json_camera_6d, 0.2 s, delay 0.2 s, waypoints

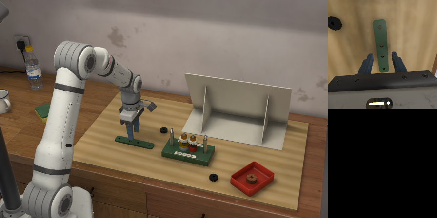R -116 93 1711, 2 84 55, -36 52 -77, 45. Base. Camera 1077, -2 -83 -55
{"arm": {"position": [-0.116, 0.093, 1.711], "rotation": [0.931, 0.182, -0.316, -0.364, 0.518, -0.774], "gripper": 0.045}, "base": [0.000, 0.000, 0.000]}

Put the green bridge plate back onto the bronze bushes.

{"arm": {"position": [-0.116, 0.100, 1.715], "rotation": [0.934, 0.181, -0.309, -0.357, 0.522, -0.774], "gripper": 0.045}, "base": [0.000, 0.000, -0.001]}
